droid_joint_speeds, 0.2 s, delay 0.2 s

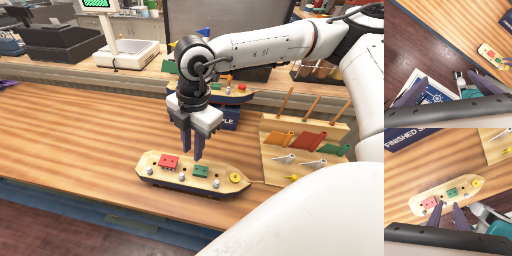R joints 110 51 -103 122 -78 85 -34, 372 -192 186, 0 1 -100, -97 -25 0, 32. L joints 151 30 -123 64 134 -115 29, 434 270 516, 0 0 -100, 0 -100 0, 128. Torso joints 363. Base. Head -32 44. Camera 140 -44 546, 61 -38 -69, -53 -85 0

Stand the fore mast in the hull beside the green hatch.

[0.11, 0.63, 0.01, -0.13, -0.02, 0.30, -0.72, 0.75, 0.00, 0.00, 0.00, 0.00, 0.00, 0.00, 0.00, 0.00, 0.001, 0.000, 0.000, 0.00, 0.00, 0.00]
